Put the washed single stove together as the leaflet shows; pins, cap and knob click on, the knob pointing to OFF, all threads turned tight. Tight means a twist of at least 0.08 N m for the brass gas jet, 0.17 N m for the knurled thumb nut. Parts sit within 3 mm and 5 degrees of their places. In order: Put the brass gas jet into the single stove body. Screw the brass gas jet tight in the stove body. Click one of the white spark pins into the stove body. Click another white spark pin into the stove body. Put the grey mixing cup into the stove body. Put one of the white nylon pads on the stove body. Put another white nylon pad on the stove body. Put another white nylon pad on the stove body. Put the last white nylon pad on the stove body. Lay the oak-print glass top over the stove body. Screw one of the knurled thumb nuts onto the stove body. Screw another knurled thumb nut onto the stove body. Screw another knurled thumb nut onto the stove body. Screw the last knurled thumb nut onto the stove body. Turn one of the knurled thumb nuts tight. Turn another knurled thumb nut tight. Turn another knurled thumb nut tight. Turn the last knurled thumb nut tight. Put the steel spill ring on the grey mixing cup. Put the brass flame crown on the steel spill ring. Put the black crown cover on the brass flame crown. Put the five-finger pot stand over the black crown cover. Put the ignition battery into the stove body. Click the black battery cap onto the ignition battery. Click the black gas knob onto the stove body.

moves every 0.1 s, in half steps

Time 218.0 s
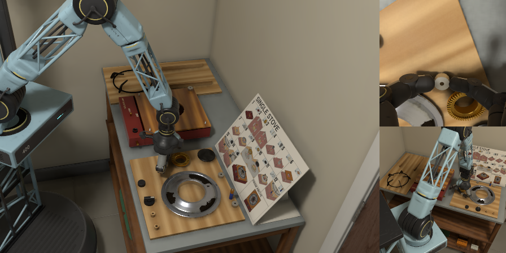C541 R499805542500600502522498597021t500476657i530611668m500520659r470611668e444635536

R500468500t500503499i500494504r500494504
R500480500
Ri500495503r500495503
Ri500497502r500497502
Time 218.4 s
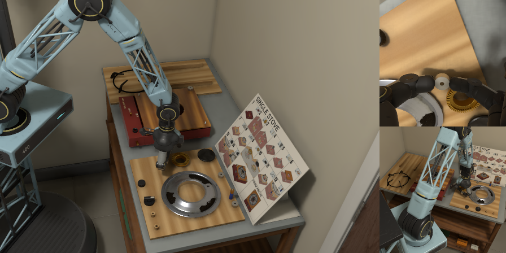C541 R499802542500600502522498597021t500476657i530605672m500520660r470605672e441633535

hold
R500496500t500504499i500499500m500494498r500499500
R500478500t500506498i500500499m500491497
R503456504500502500500t500507497i500498501m500489495r500498501
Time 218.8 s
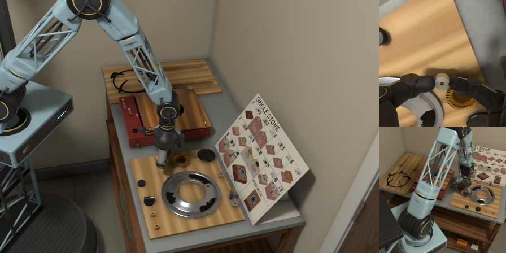C541 R499799542500600502523498597020t500477657i530603672m500519660r470603673e439632535

R513436516500504500500t500507497i500495502m500488495r500495502
R525426532500504500500t500507497i500493503r500494503
R543440552500508500500
R558460570500510500500i500496502r500496502
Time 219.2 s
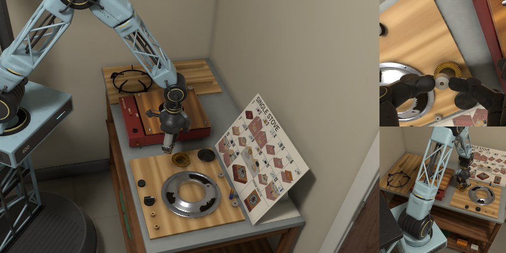C541 R506785551501600502527498596019t500477657i530597675m500519660r470597675e433626539

R565484579500512500500
R566496583500512500500
R568498583500512500500
R567500581500512500500e535538553
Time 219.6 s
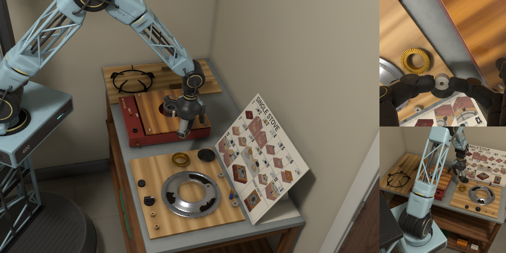C541 R521784569500600502536498593019t500477658i530595676m500519660r470595676e439632548

R567500581502512498500e533540554
R566500583502512498500
R565502577500510498500
R560504572500510498500
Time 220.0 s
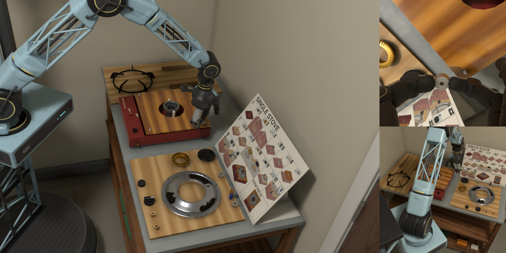C541 R535784586500600501544498590019t500477658i530595676m500519660r470595676e446642560

R545508558502508498500
R530512538502506498500
R515508518
R505502505
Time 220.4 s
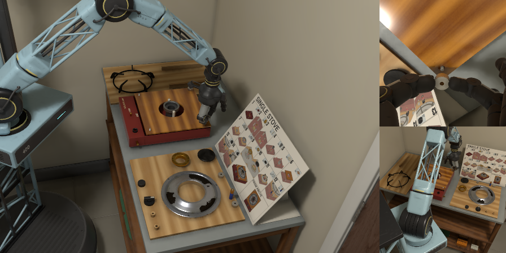C541 R541786594501600502548498588019t500477658i530595676m500519660r470595676e451648565

hold
hold
R494518503
R487534506500498502500
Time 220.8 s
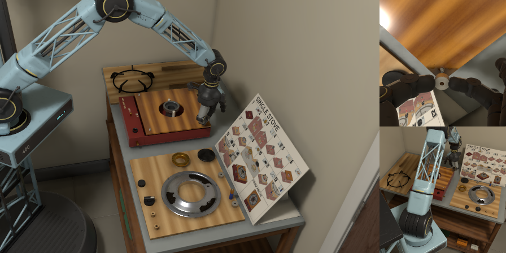C541 R540789594501600502547497588019t500477658i530595676m500519660r470595676e451649565

R488536504
R496524501
R500510500
hold
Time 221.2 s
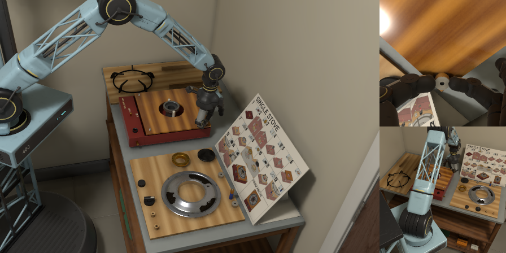C541 R539793595501600502547498588020t500477657i530595676m500520661r470595676e453651566

hold
Rt500503499m500494498
Rt500499500m500499500
Rm500501500
Rt500499500
Rt500499500
Rt500499500m500501500
Rt500495500m500504500
Rt500495500m500505499
Rt500496500i500504498r500504498
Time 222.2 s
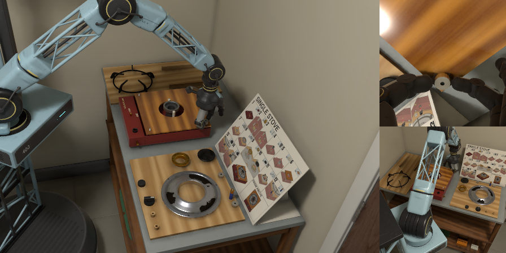C541 R539793595501600502547498588030t500472657i530595676m500525660r470595676e453651566

Rt500500501i500516492m500502500r500516491
R498486500i500517491r500519489
R496460499i500516490r500519488
R473454494500504500500t500499500i500513490m500502500r500514490
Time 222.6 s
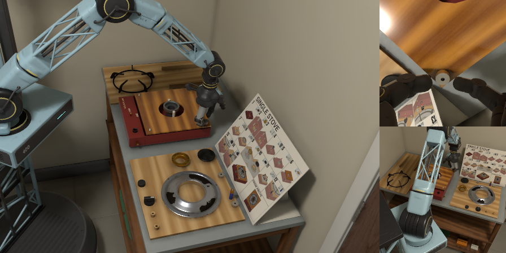C541 R538788594501600502547498588031t500472658i530613666m500526660r470616664e451649565

R433472484500512500500i500512490r500510492
R419492460500532500500i500509493m500501500r500506495
R432502430500560500500t500499500r500504497e455456497
R463506407500580500500i500502498e471474498
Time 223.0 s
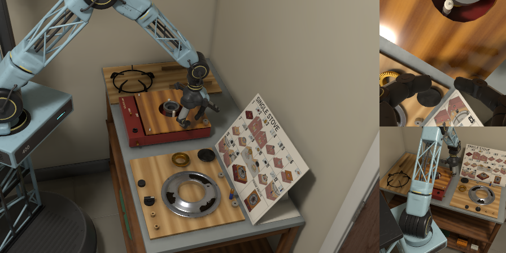C541 R523787583502600502573497568034t500471658i530624657m500528660r470625657e441638564

R490508398500586502500e489490496
R508508396500588502500i500501499
R520508396498590502500i500503497r500502498
R524508397498590500500i500503497r500502498
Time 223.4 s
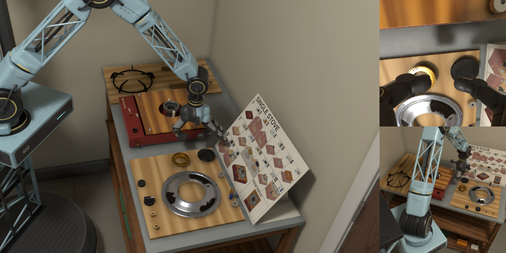C541 R526788560502600500600498506034t500471658i530621660m500528660r470623659e441638563

R526510397498590500500i500504496
R528508396500590500500i500503497
R532508396500590500500i500503497r500503497
R534508395498588500500e537538502
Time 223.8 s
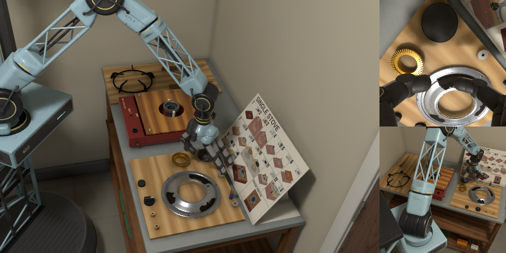C541 R532790537501600499580498441034t500471658i530619662m500528660r470623659e447643561

R541508398498588500500i500503497e541546504
R550508403498586498500i500503497e546552497
R556508402498584498500i500506494e551558490
R565508409500578498500e554566483
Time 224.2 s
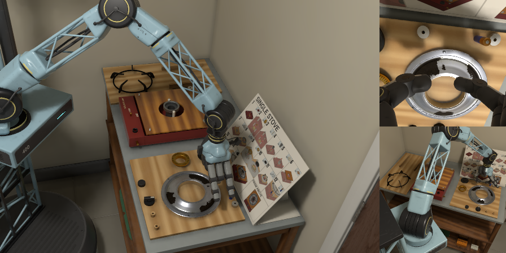C541 R544792516500600498528498404034t500471658i530618663m500528660r470623659e457654560

R574508418500572498500i500507494
R580510427500564500500
R581514437500556500500i500503497
R568524453498544498500i500503497
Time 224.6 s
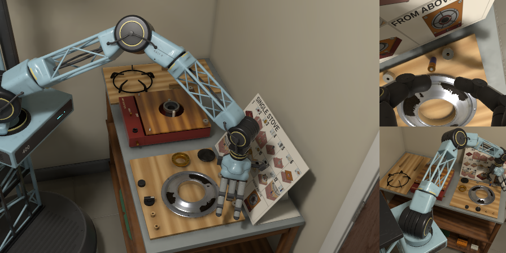C541 R561795501498600498481498402034t500471658i530621660m500528660r470623659e470672553

R544534471498528498500i500503497
R522530486500512498500
hold
R500502498i500504496
